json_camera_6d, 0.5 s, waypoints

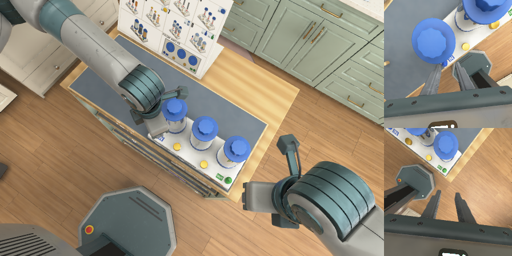R 150 164 509, -5 30 95, 100 8 3, 40. L -112 -1 680, -5 30 95, 44 86 -24, 40. Base. Camera 785, 5 -30 -95
{"right": {"position": [0.150, 0.164, 0.509], "rotation": [0.066, -0.949, 0.308, 0.997, 0.079, 0.027], "gripper": 0.040}, "left": {"position": [-0.112, -0.001, 0.680], "rotation": [0.895, -0.409, 0.179, 0.443, 0.863, -0.245], "gripper": 0.040}, "base": [0.000, 0.000, 0.000]}

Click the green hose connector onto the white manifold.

{"right": {"position": [0.149, 0.164, 0.509], "rotation": [0.066, -0.949, 0.307, 0.997, 0.078, 0.028], "gripper": 0.040}, "left": {"position": [-0.178, -0.046, 0.612], "rotation": [0.895, -0.409, 0.178, 0.443, 0.862, -0.246], "gripper": 0.040}, "base": [0.000, 0.000, 0.000]}
